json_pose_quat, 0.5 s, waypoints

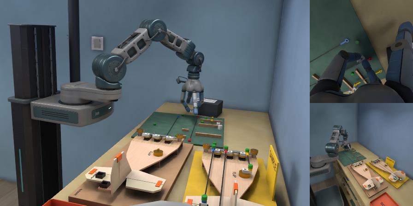R 496 382 855, 0 0 -100, 92 40 0, 11, tips 0 -15 158, 120 0 141, 0 15 158, -121 0 141. Base. Camera 848 -1126 1254, -34 91 -24, 93 35 4
{"arm": {"position": [0.496, 0.382, 0.855], "rotation": [0.003, 0.548, 0.836, 0.000], "gripper": 0.011, "thumb": [0.000, -0.015, 0.158], "index": [0.120, 0.000, 0.141], "middle": [0.000, 0.015, 0.158], "ring": [-0.121, 0.000, 0.141]}, "base": [0.000, 0.000, 0.000]}

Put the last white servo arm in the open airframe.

{"arm": {"position": [0.510, 0.196, 0.891], "rotation": [0.000, 0.384, 0.923, -0.001], "gripper": 0.000, "thumb": [0.000, -0.013, 0.157], "middle": [0.000, 0.012, 0.156]}}
